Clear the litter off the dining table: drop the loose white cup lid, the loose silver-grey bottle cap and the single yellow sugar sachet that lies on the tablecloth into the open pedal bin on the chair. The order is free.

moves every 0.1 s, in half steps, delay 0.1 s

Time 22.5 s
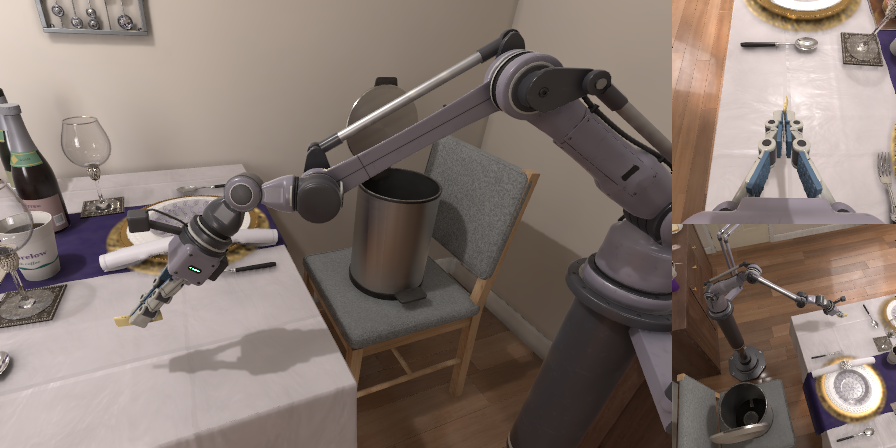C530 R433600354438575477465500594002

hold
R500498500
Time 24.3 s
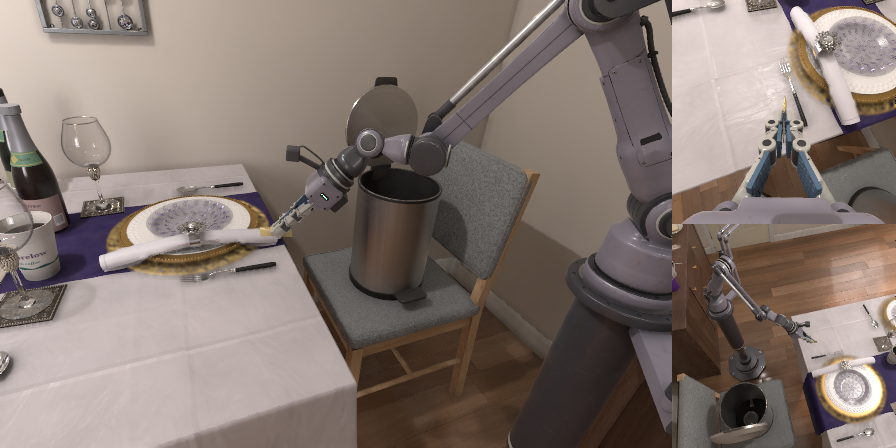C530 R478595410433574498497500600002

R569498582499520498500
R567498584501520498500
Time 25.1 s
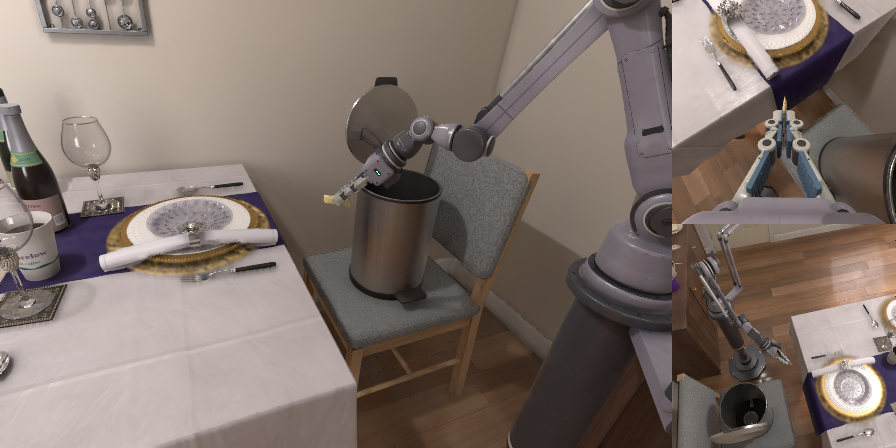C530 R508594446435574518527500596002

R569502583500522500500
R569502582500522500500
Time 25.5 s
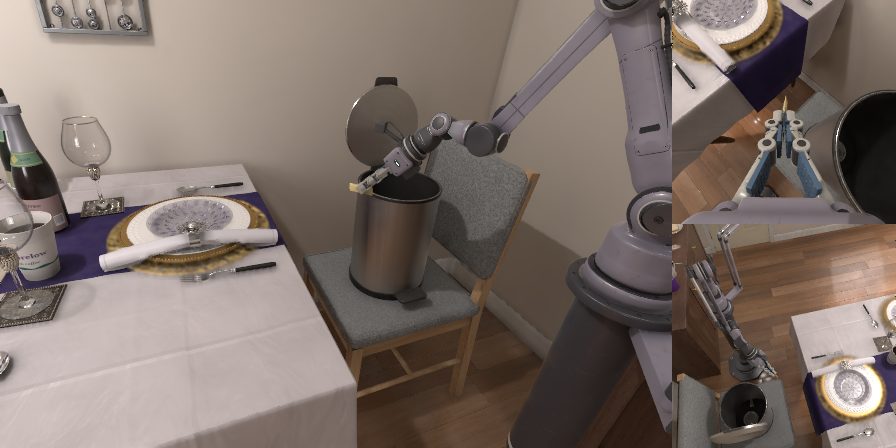C530 R522595464438574528542501591002

R569508582500522500500
R569510583500522500500
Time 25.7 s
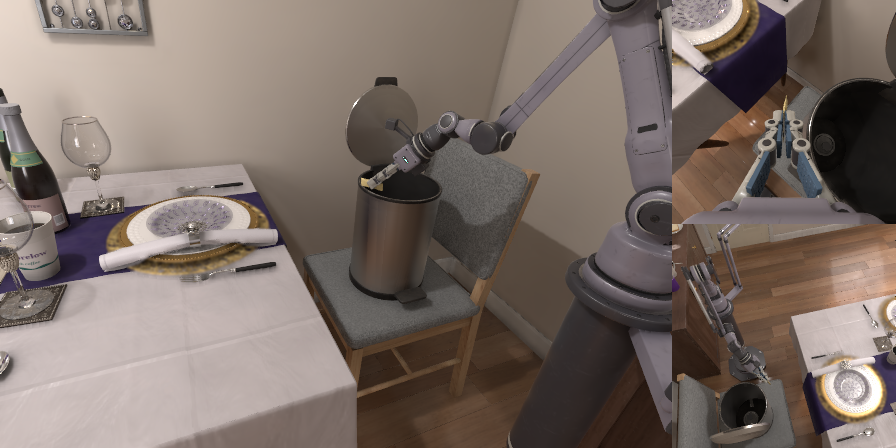C530 R530595474441573533550500587002

R569512582502522499500
R569518582502522499500
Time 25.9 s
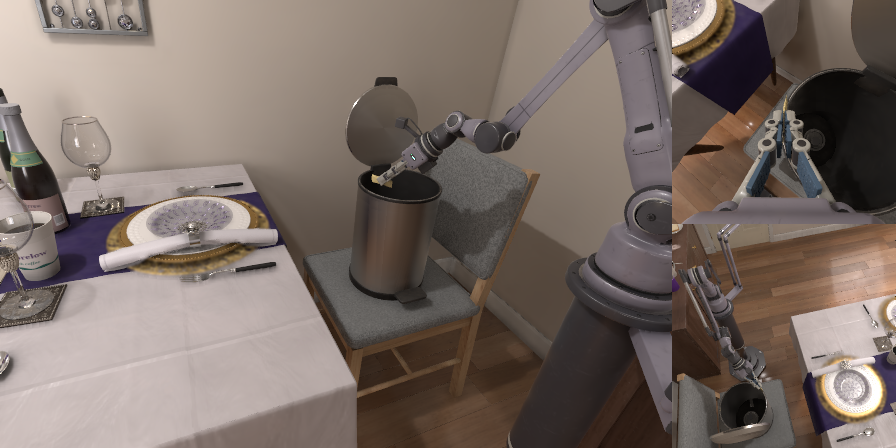C530 R537596483444573538556501583002

R566528578500520500500
R561538571500518500500
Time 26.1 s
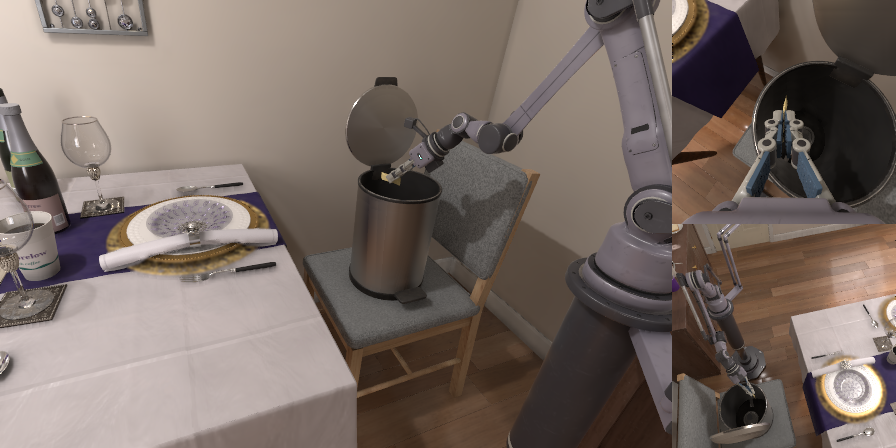C530 R545599492447573543563500578002

R545546553502514499500
R529546533501508498500
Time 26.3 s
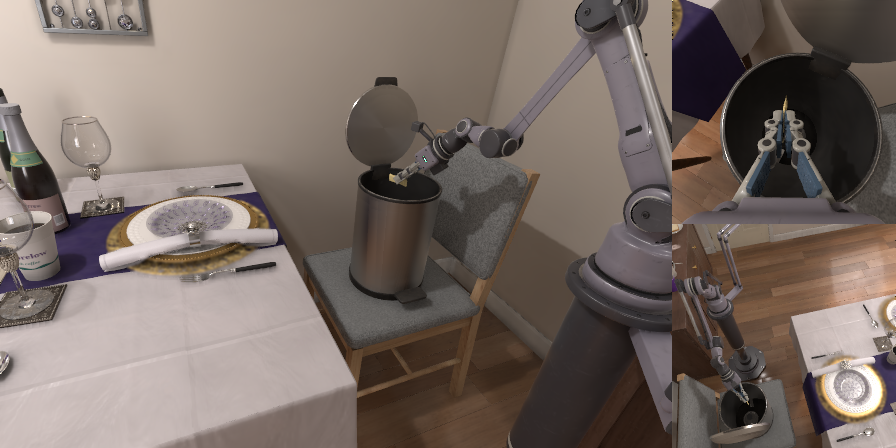C530 R551603499449573546567501574002

R513528515499504498500
hold
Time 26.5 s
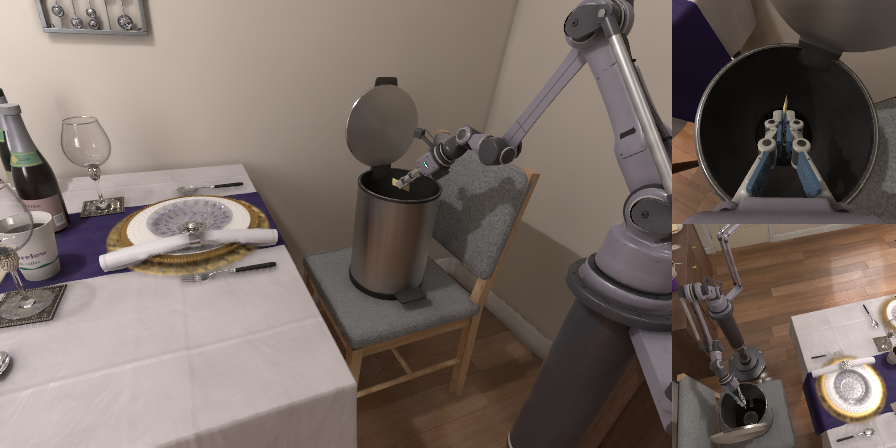C530 R553608502451573547569500572002

R499500498
hold
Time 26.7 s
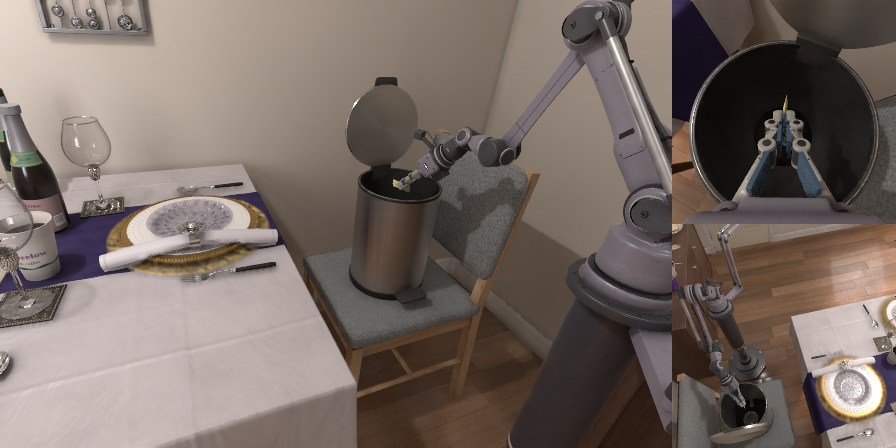C530 R553608502451573547569500572002

R500500500
hold
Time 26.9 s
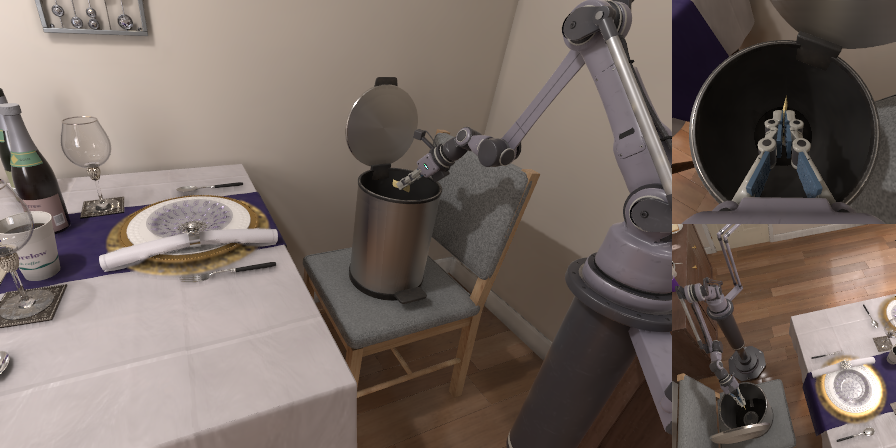C530 R553608502451573547569500572002

R500500500500500500531
hold
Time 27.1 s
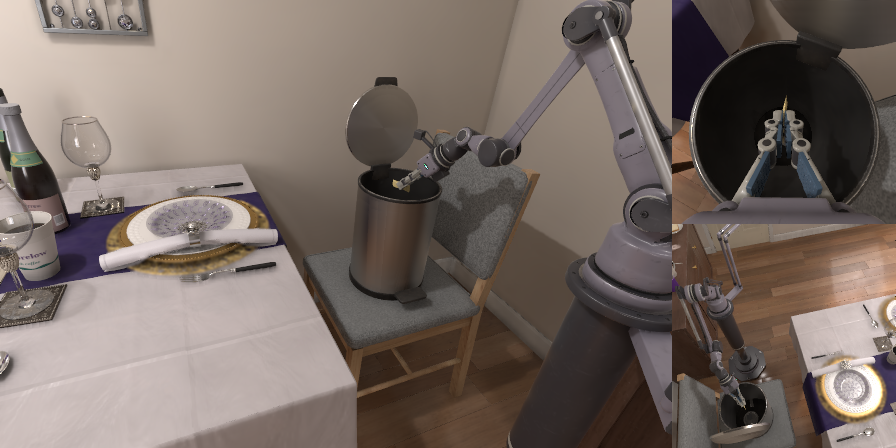C530 R553608502451573547569500572002

hold
hold
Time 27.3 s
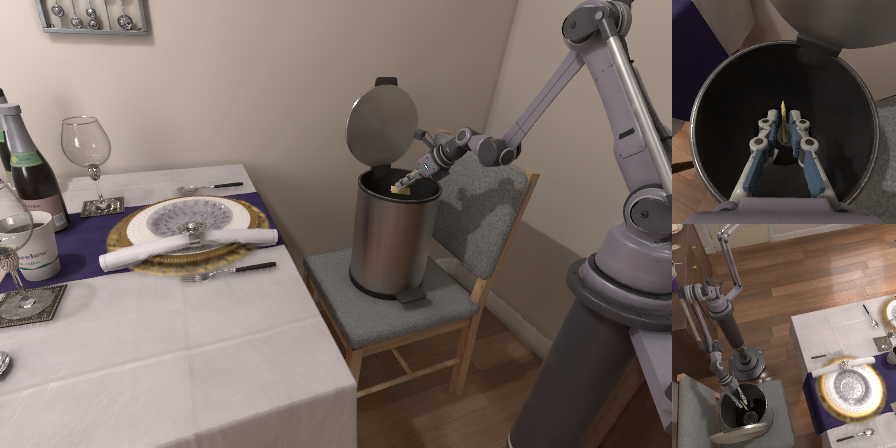C530 R553608502451573547569500572027

hold
hold
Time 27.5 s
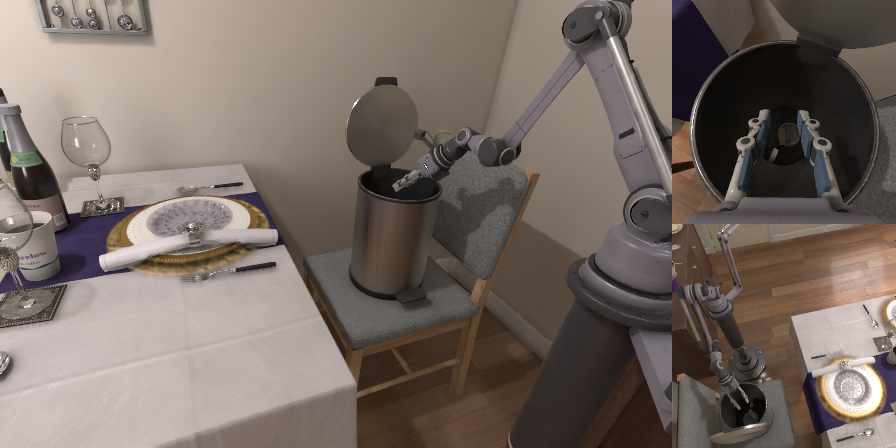C530 R553608502451573547569500572037

R503488497500500500511
R508468491
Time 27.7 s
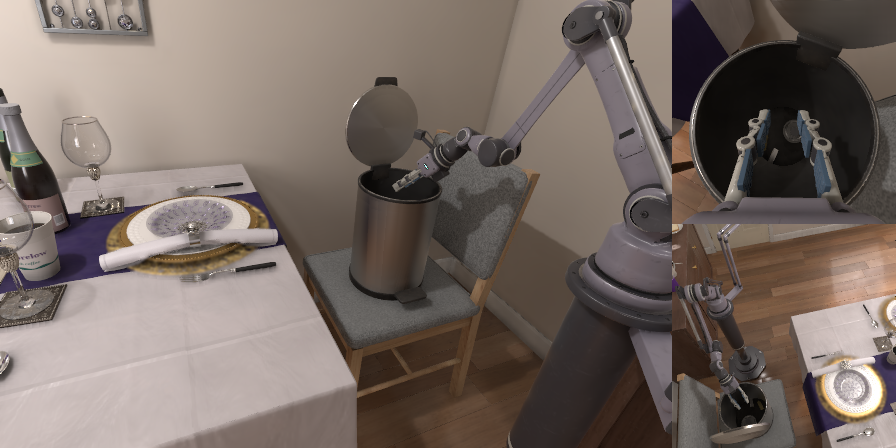C530 R553608502451573547569500572040

R515448487500500500537
R519432482
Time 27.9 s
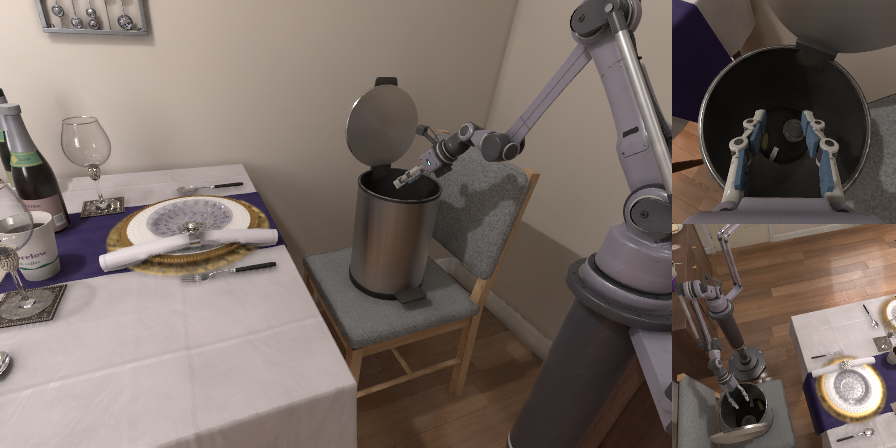C530 R554603501451573547569500572051

R523424478500500500540
R525424478500500500525
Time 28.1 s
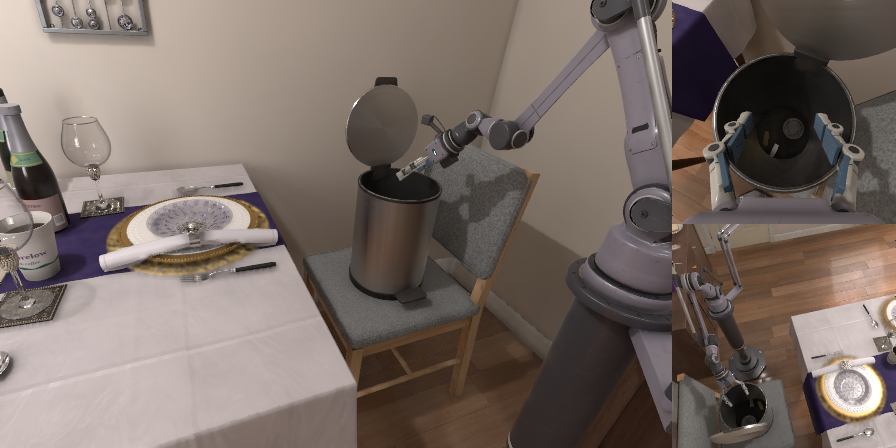C530 R557595498451574547569500572090

R523430478
R519442482
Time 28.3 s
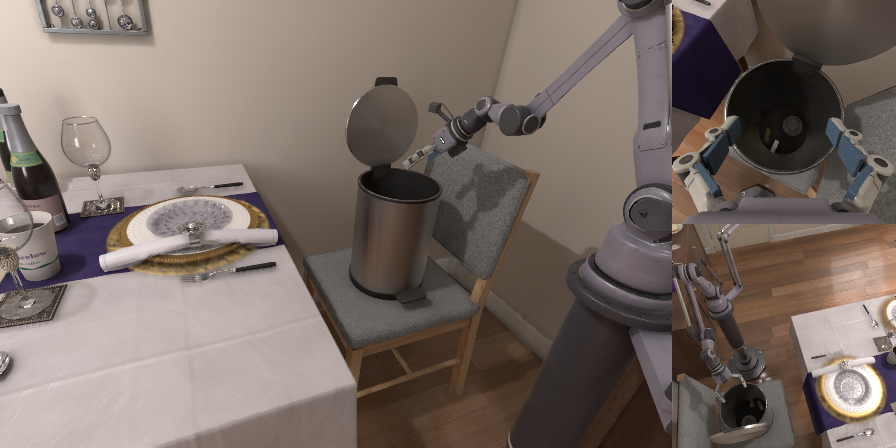C530 R560587496451574547569500572106

R513460488
R506484494
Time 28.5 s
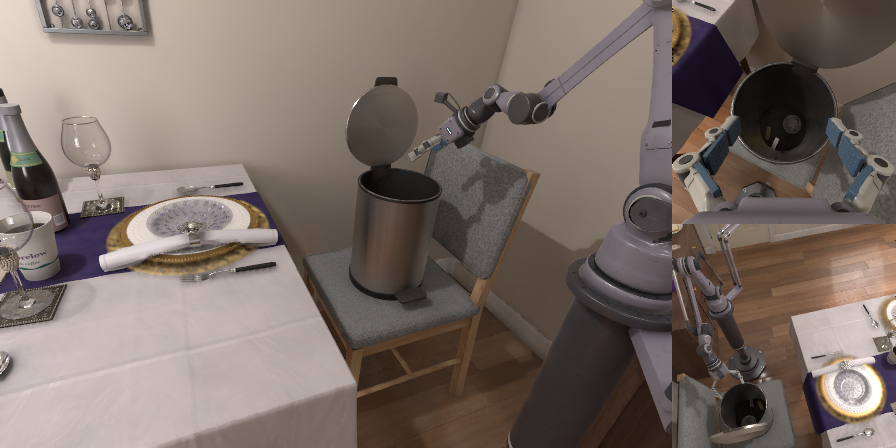C530 R562582494451574547569500572106

hold
hold
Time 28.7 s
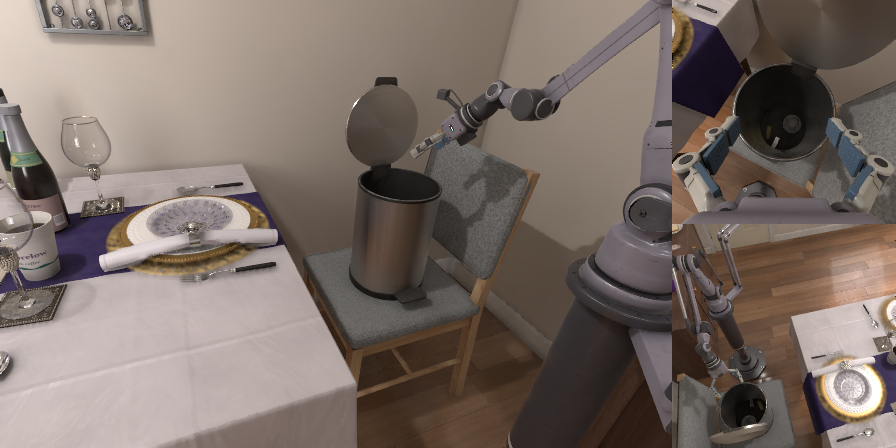C530 R562580494451574547569500572106

hold
hold
